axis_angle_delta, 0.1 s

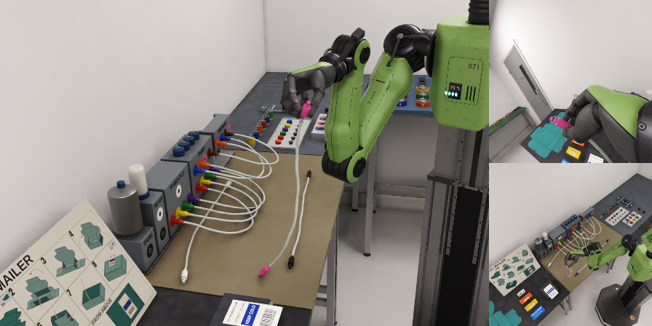R 548 -167 1355, 73 48 -49, 60 -79 13, 7, tips 14 34 125, 25 57 126, 7 56 125, -11 43 56. Base. Camera 1367 391 1720, -68 -60 -43, -64 77 -6

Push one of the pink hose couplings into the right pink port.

position: 0.1 0.0 -0.1; rotation: 0.09 0.36 0.93 0.1; gripper: 0.0; thumb: 0.4 2.7 -1.0; index: -0.4 -1.4 -0.5; middle: -0.2 -1.1 -0.5; ring: 0.0 0.0 0.0
base: 0.0 0.0 0.0
